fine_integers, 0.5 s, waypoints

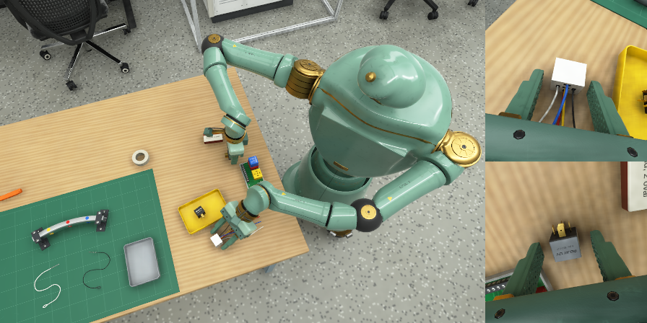R 378 -345 21, 7 -6 -100, -71 -70 -1, 55. L 647 -208 16, 73 -26 -63, -35 -94 -1, 51. Camera 784 -22 1035, -36 -25 -90, -56 83 -1
37773,-34537,2116,28685,-12070,1331,5494,64664,-20847,1557,26729,-4847,12670,5133

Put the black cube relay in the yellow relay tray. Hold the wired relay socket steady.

37812,-34606,1553,28696,-12070,1349,1494,64717,-20864,1511,26722,-4837,12688,1136
